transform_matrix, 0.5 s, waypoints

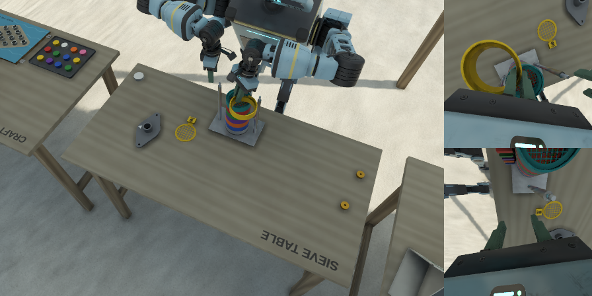R 396 -136 232, 0 1 -100, 98 21 0, 53. L 483 9 253, 22 -15 -96, -57 -82 0, 9. Base. Camera 1266 298 1241, -48 -21 -85, -42 91 1
right matrix: -0.213 0.977 -0.001 0.396 0.977 0.213 0.006 -0.136 0.006 0.000 -1.000 0.232; gripper: 0.053
left matrix: 0.792 -0.571 0.216 0.483 -0.551 -0.821 -0.151 0.009 0.264 0.000 -0.965 0.253; gripper: 0.009
base: 0.000 0.000 0.000

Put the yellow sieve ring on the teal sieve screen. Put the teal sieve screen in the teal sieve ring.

right matrix: 0.370 0.929 0.004 0.422 0.929 -0.370 -0.002 -0.166 0.000 0.004 -1.000 0.186
left matrix: 0.627 -0.761 0.168 0.410 -0.735 -0.649 -0.199 -0.026 0.260 0.002 -0.965 0.251; gripper: 0.000
